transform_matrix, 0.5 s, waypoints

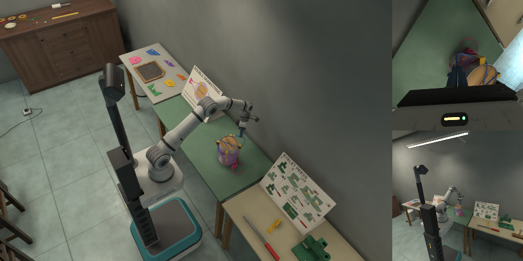R 677 1 197, -26 -25 -93, -67 -65 35, 3. Base. Camera -224 -936 1718, 33 57 -76, 86 -52 -2
matrix: 0.699 -0.667 -0.257 0.677 -0.715 -0.655 -0.245 0.001 -0.005 0.355 -0.935 0.197; gripper: 0.003
base: 0.000 0.000 0.000

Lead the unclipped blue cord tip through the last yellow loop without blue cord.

matrix: 0.699 -0.626 -0.346 0.678 -0.715 -0.612 -0.338 0.005 0.000 0.484 -0.875 0.179; gripper: 0.000
